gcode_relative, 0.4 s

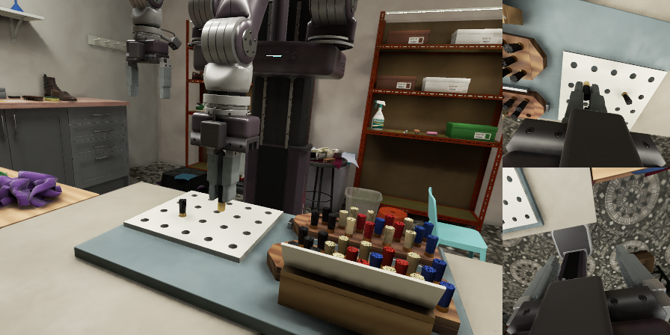R 317 -202 248, 0 0 -100, 0 -100 0, 94. L 523 141 110, 1 0 -100, 1 -100 0, 13. Base. Camera 915 362 270, -88 -39 -25, -42 91 6

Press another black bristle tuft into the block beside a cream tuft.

T1 G91 G1 X-0.3 Y0.3 Z0.2
T2 G91 G1 X-55.4 Y60.9 Z6.2 A0.0 B0.0 C0.0 S0.0
